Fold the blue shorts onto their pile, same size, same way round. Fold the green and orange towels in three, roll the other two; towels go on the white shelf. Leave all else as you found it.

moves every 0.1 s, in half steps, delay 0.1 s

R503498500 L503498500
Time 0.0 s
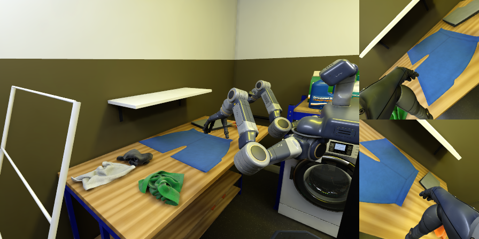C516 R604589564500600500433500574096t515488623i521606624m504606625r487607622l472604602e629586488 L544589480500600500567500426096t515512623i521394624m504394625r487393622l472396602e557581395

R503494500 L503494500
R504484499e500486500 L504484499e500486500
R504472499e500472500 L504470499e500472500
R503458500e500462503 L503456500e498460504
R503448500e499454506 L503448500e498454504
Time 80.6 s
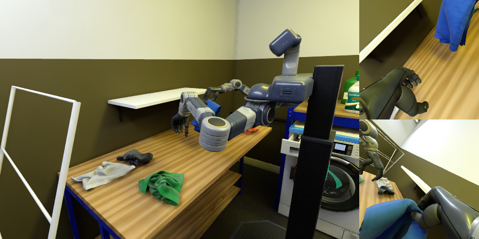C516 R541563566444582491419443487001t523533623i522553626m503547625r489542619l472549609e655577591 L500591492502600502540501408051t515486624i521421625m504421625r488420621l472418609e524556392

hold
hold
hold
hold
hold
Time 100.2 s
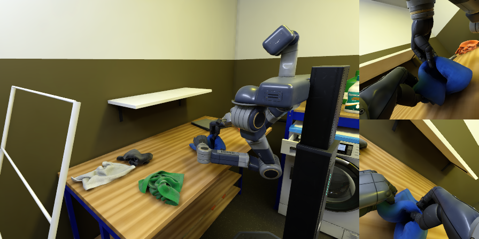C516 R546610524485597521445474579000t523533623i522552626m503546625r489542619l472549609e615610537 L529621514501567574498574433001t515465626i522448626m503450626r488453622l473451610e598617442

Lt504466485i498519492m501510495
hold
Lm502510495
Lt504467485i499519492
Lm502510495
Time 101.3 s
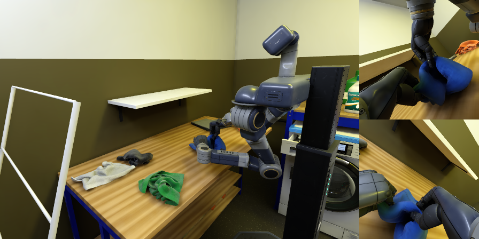C516 R546610524485597521445474579000t523533623i522552626m503546625r489542619l472549609e615610537 L529621514501567574498574433000t516463625i523450626m502452626r488454622l473451609e598617442

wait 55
Li496518492r500499500
Lt501477491i497509496m501500498r499493501l498494501
Lt500501498i499490501m501484501r499483502l497481502
Lt499520499i499475500m500471501r500473501l499474501
Lt500526500i499476499m501473500r500474500l501476499
Lt500521500i499481498m501484499r501485498l502486498
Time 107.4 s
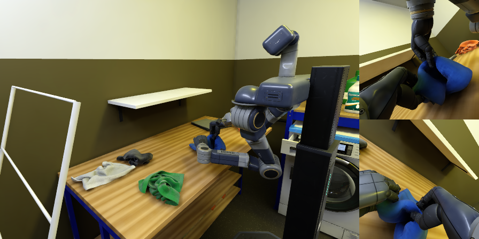C516 R546610524485597521445474579000t523534623i522552626m503546625r489542619l472549609e615610538 L529621514501567574498574433036t515478625i521428626m503426626r487426623l471425611e598617442

Lt500508500i500493499r501494498l502493498
Ll501497499
hold
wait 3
L500500487
L499500476
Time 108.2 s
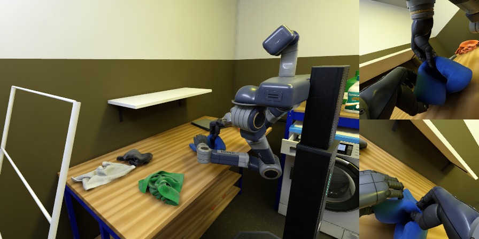C516 R546610524485597521445474579000t523534623i522552626m503546625r489542619l472549609e615610538 L529621513501567574498574433051t515486625i521421625m504420626r488421621l473418609e598617442

L498498464
L497496455
L495496449
L490496450e490504507
L486494454497498500500
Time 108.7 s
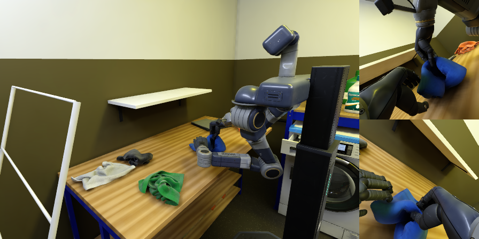C516 R546610524485597521445474579000t523534623i522552626m503546625r489542619l472549609e615610537 L527621502501567574498574433051t515486625i521421625m504420626r488421621l473418609e597617443

L483490457494496499500
L481484461487494500500
L480476463480490497500
L477468465479488498500
L475464466479488498500
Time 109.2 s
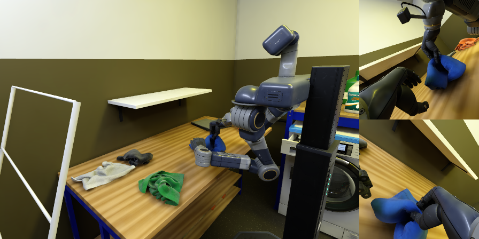C516 R546610524485597521445474579000t523534623i522552626m503546625r489542619l472549609e615610538 L522617491498575566504566425051t515486625i521421625m504420626r488421621l473418609e591620440

L476462468479488498500
L476462471479488498500
L477464475478488497500
L476466478478486497500
L474468482478486494500
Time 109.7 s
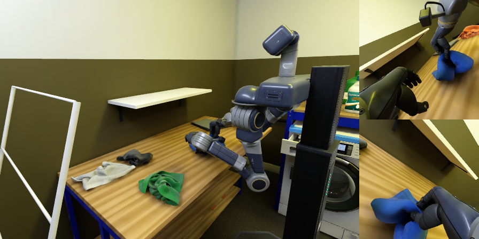C516 R546610524485597521445474579000t523534623i522552626m503546625r489542619l472549609e615610538 L514607482492587548515548414051t515486625i521421625m504420626r488421621l473418609e572627427

L474468485480484493500
L473470487480484493500e377486424
L471470491480484493500e369470430
L468470494477482492500e369456450
L468470497478482494500e377446472
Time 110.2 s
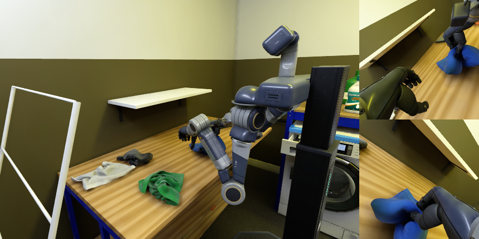C516 R546610524485597521445474579000t523534623i522552626m503546625r489542619l472549609e615610538 L506599478493596527531528409051t515486625i521421625m504420626r488421621l473418609e537621409

L468472501481484494500
L472474503482486493500
L478478504486490495500
L485484504490492497500e452460496
L494490502494494499500
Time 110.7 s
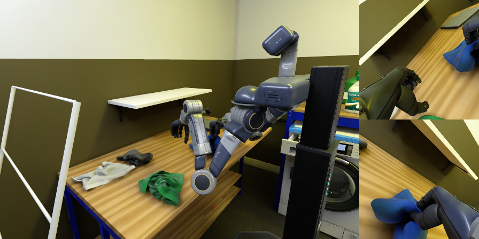C516 R546610524485597521445474579000t523534623i522552626m503546625r489542619l472549609e615610538 L498593478496599510543510411051t515486625i521421625m504420626r488421621l473418609e515608407

hold
hold
hold
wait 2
L504500499
hold
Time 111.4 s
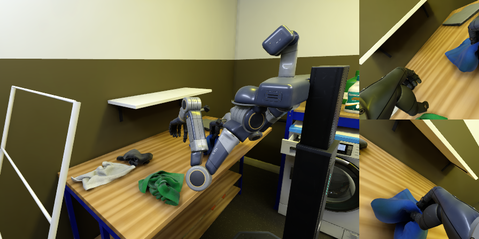C516 R546610524485597521445474579000t523534623i522552626m503546625r489542619l472549609e615610538 L497592478496600508545509411051t515486625i521421625m504420626r488421621l473418609e514607407

hold
L503498500
hold
R501496502
R500484513500496500500
R496474525500492500500
R495468531500492500500
R495466531501492502500
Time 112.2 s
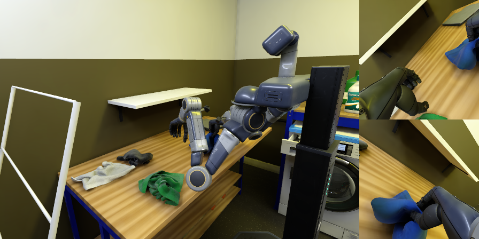C516 R545607528485597521442474577000t523534623i522552626m503546625r489542619l472549609e615608540 L497593478496600508545509411051t515486625i521421625m504420626r488421621l473418609e514607407

R495468531500490503500
R495470531498492501500
R499480518500496500500
R501492504
hold
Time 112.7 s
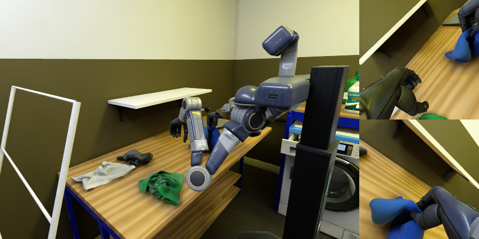C516 R543600534483597519437474573000t523534623i522552626m503546625r489542619l472549609e616606544 L497592478496600508545509411051t515486625i521421625m504420626r488421621l473418609e514607407

hold
hold
hold
R502500499
hold
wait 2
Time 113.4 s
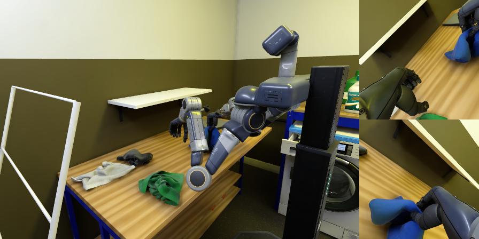C516 R543600534483597520437474573000t523534623i522552626m503546625r489542619l472549609e616606544 L497592478496600508545509411051t515486625i521421625m504420626r488421621l473418609e514607407

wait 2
R502490499e501488504 L502490499e498490501
R502476499e501474504 L502476499e498476501
R503462500e501464502 L504462499e498464501
R504452499e498456501 L504452499e494454502
R503446498e494452502 L503448500e490450503
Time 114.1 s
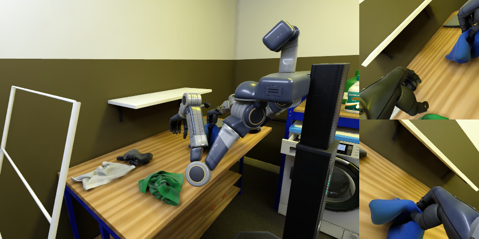C516 R543593534483597520437474573000t523534623i522552626m503546625r489542619l472549609e615598544 L497585478496600508545509411051t515486625i521421625m504420626r488421621l473418609e513599407

R502450499e494454502 L502452499e492452503
R503458500e500460500 L502458499e498460501
R503460500e503462500 L504460499e500462500
R504458499e500460500 L504460499e500460500
R503458498e500460500 L503460498e500462500
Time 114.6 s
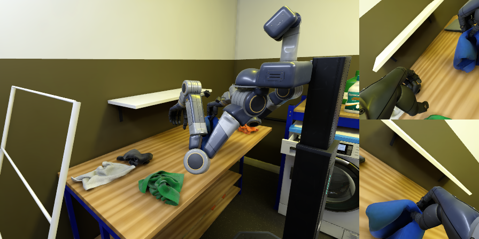C516 R543581534483597520437474573000t523534623i522552626m503546625r489542619l472549609e615587545 L497573478496600508545509411051t515486625i521421625m504420626r488421621l473418609e512587407

R502464499e504464499 L502466499e506466501
R502476499e510472497 L503478500e513476498
hold
hold
hold
